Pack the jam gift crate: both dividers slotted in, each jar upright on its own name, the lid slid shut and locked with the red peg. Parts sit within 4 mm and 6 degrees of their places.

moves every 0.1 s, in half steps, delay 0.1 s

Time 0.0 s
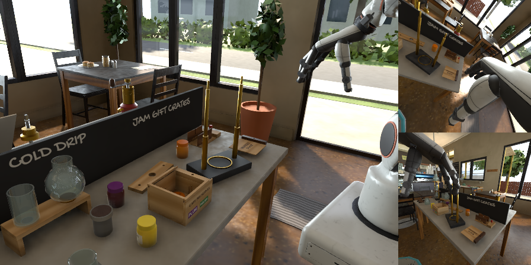C522 R605547502500600501430499572136t521485675i530648677m506649678r482650673l460647646e608462383

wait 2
Ri501500500m501500500r500485502l500497502
Ri503500500m502500500r501441491l502469509
Ri503500500m503500500r502417458l509424494
Rr503431425l510415454
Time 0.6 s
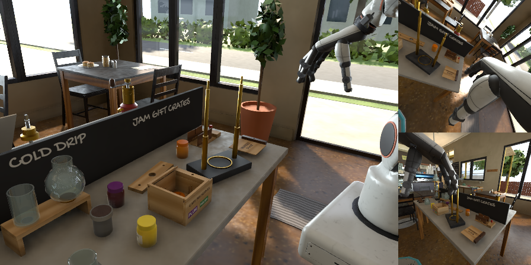C522 R605547502500600501430500572136t521485675i533648677m508649678r483587660l464607655e608462383

Rr502470435l506447436
Rr501495467l501487453
Rr501500492l500501479
Rr501500497
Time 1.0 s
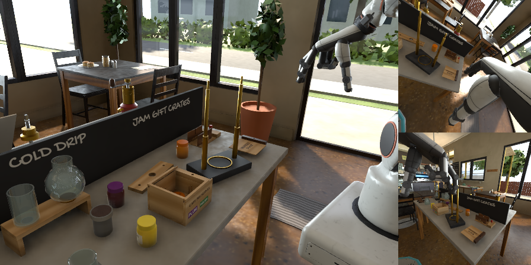C522 R605547502500600501430499572136t521484675i533648677m509649678r486557596l469555590e607462383

Rl501501496 B502498500
Rr500500499l501501498 B509491500
B517482500
B526474500
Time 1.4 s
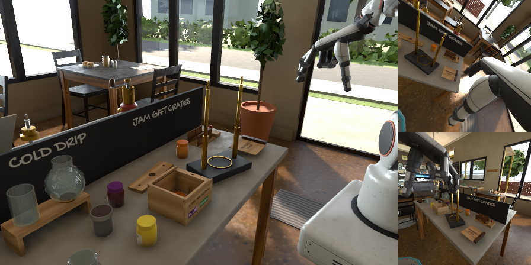C522 R605546505500600501430499572136t521484675i533648677m509649678r486557594l470556586e608462385

R500502504l500500499 B532468500
B538462499
B542457499
B545455500
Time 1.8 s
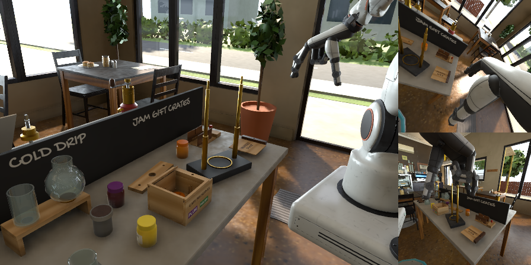C522 R606547530500600501430499572136t521484675i533648677m509649678r486557594l470556585e608462411

B545455500
B543456499
B540459499
B536464500
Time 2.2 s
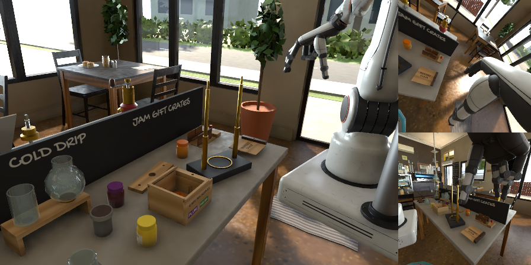C522 R607547558500600500430500572136t521484675i533648677m509649678r486557594l470556585e609462439

Ri501500500 B531469500
B524476500
B516484500
hold
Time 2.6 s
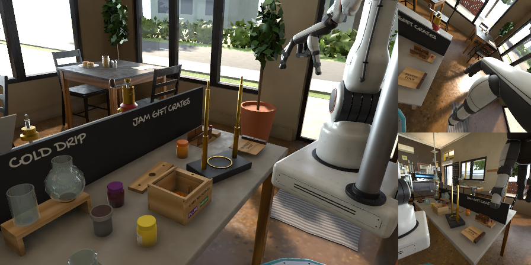C522 R607547573500600500430500572136t521484675i534648677m509649678r486557594l470556585e609462452

hold
hold
hold
hold
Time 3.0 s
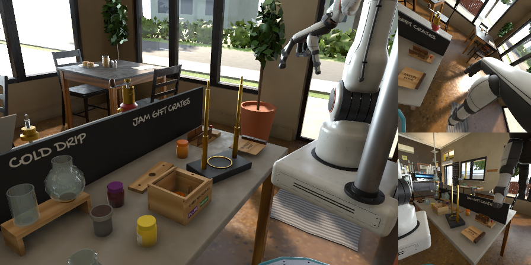C522 R607547573500600501430500572136t521484675i534648677m509649678r486557594l470556585e609462454

hold
hold
R485508497504496503500t500502501i500495501m500498500
R467518493507490508500t500507501i500490501m500493500
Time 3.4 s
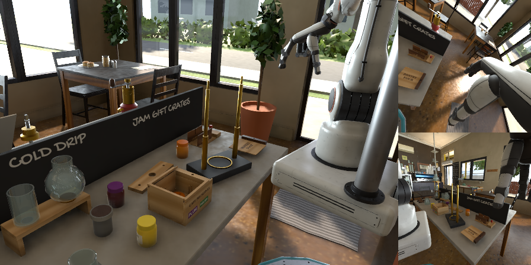C522 R607547573500600501430499572136t521484675i534648677m509649678r486557594l470556585e609462454

R443538492507490508500t500511501i500486500m500488500
R425554493507492508500t500513501i500488500m500488500
R417560490506492506500t500512500i500489500m500488500
R417560490506492506500t500512500i500487500m500488500
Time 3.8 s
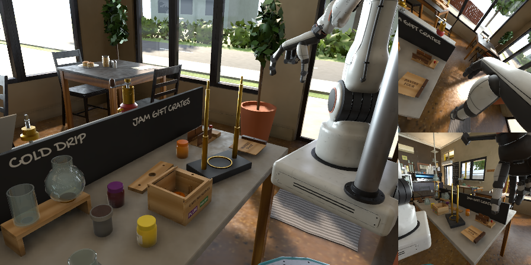C522 R591558572494600505425492566110t521500677i534630678m509634678r486557594l470556585e610462454

R416560491507492508500t500511500i500488500m500488500
R413560490507494508500t500512500i500488500m500488500
R411556491506494506500t500511500i500488500m500488500
R408554493506494506500t500510500i500488500m500488500
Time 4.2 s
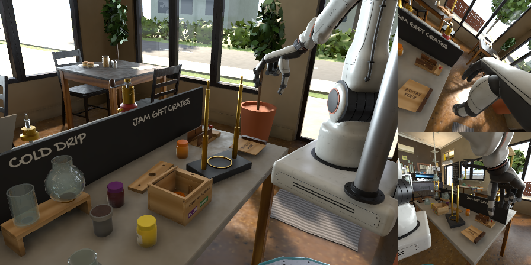C522 R574570570490599508422487562083t521513677i534616678m509620678r486557594l470556585e610462457

R407548496506496506500t500510500i500488500m500488500
R406546494504496507500t500510500i500488500m500488500
R404542495504496507500t500510500i500488500m500488500
R404542495504496507500t500510500i500494500m500488500
